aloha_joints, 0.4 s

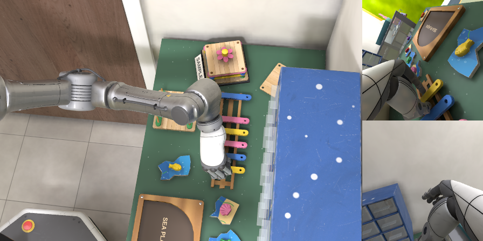R joints 68 59 -43 136 -144 90 -51, 579 -92 397, 53 58 -63, 81 -56 17, 104, tips 9 -10 133, 25 112 135, 7 113 135, -11 113 131. L joints 19 32 -8 99 67 -81 -78, 623 287 23, 37 -2 -93, 4 100 0, 10, tips 16 -32 134, 17 -69 135, 7 -47 80, -11 -43 71. Torso joints 707. Base. Camera 649 -185 1348, -10 41 -90, 99 9 -7
[0.328, 0.560, -0.141, 1.730, 1.163, -1.408, -1.366, 0.10, 0.016, -0.032, 0.134, 0.017, -0.069, 0.135, 0.007, -0.047, 0.080, -0.011, -0.043, 0.071, 1.195, 1.033, -0.755, 2.374, -2.511, 1.575, -0.895, 1.00, 0.009, -0.010, 0.133, 0.025, 0.112, 0.135, 0.007, 0.113, 0.135, -0.011, 0.113, 0.131, 0.707, 0.000, 0.000, 0.000]

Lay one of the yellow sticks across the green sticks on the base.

[0.329, 0.560, -0.142, 1.729, 1.163, -1.408, -1.365, 0.03, 0.016, -0.037, 0.134, 0.017, -0.064, 0.135, 0.007, -0.047, 0.080, -0.011, -0.043, 0.070, 1.195, 1.034, -0.755, 2.374, -2.511, 1.575, -0.895, 1.00, 0.009, -0.010, 0.133, 0.025, 0.112, 0.135, 0.007, 0.113, 0.135, -0.011, 0.113, 0.131, 0.707, 0.000, 0.000, -0.001]
